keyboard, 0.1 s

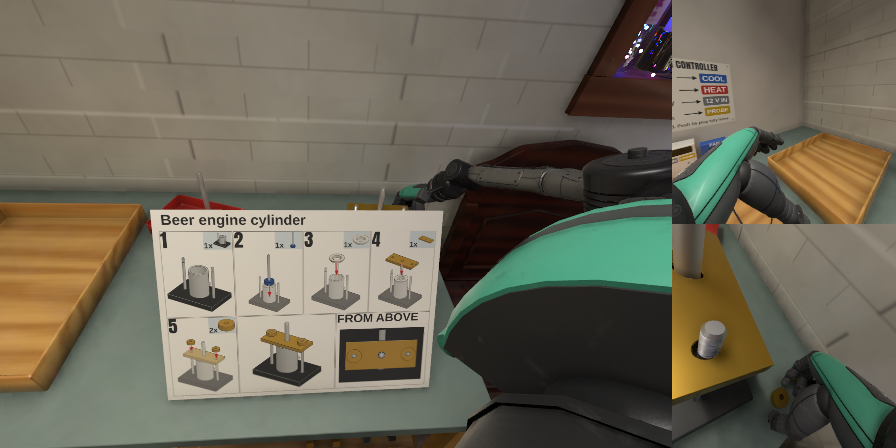R 217 540 643, 1 100 -1, -60 1 80, 23, tips 15 20 124, 15 73 125, 6 44 74, -10 41 66, -21 39 60. L -479 352 85, -9 67 73, 87 41 -27, 96, tips 15 12 123, 21 -106 124, 4 -106 125, -13 -107 122, -28 -104 102. Base. Head -41 37. Camera 556, 4 65 75, 100 -6 0

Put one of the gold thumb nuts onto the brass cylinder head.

R> x14
